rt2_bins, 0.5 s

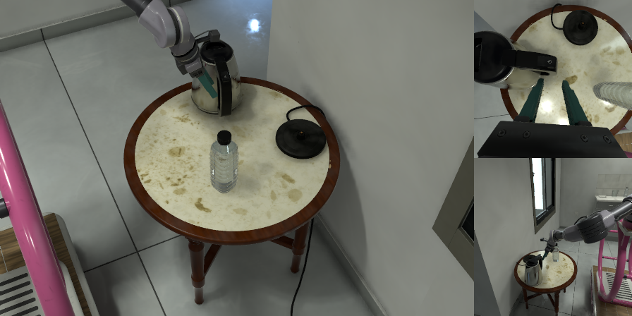R 238 -717 668, -8 -40 -91, -98 20 0, 38. Camera -922 -209 1898, 57 -29 -77, -43 -90 2

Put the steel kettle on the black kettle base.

0 123 102 80 127 128 126 135
